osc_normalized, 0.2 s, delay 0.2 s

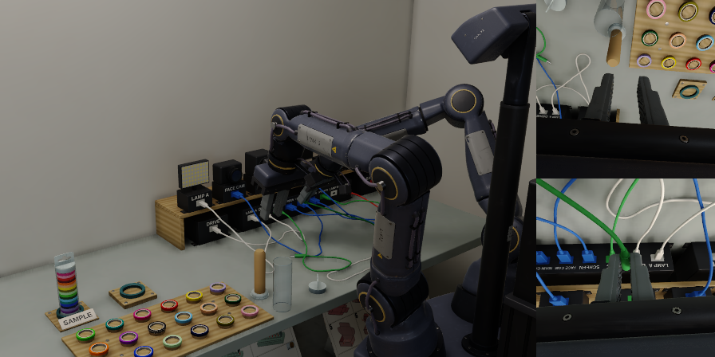R 590 -22 927, 57 6 -82, -11 99 0, 9. L 338 290 1047, 31 -1 -95, 1 100 0, 25. Base. Camera -702 1105 1593, 74 -58 -34, -61 -79 0

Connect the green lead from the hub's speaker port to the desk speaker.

[0.208, 0.029, -0.001, -0.003, 0.003, -0.047, 1.00, 0.000, 0.000, 0.000, 0.000, 0.000, 0.000, 0.55, 0.000, 0.000, 0.000]
